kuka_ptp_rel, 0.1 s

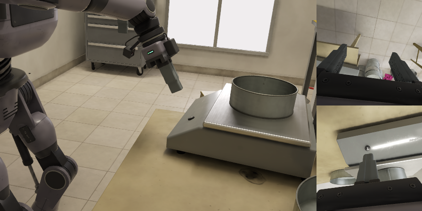R joints 94 16 -105 84 -116 70 -97, 575 -76 139, 51 -6 -86, 12 99 0, 0. L joints 100 37 -85 113 -78 97 -103, 378 141 243, 0 0 -100, 0 100 0, 94. Torso joints 367. Camera 703 -915 424, -18 91 -37, 97 22 6

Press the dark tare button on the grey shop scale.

R: PTP_REL {A1 -0.73, A2 -0.27, A3 -0.27, A4 -1.31, A5 -0.33, A6 -0.86, A7 -0.58}
R: GRIP(0.1)
L: PTP_REL {A1 -0.01, A2 -0.02, A3 -0.01, A4 -0.05, A5 -0.01, A6 0.00, A7 -0.03}
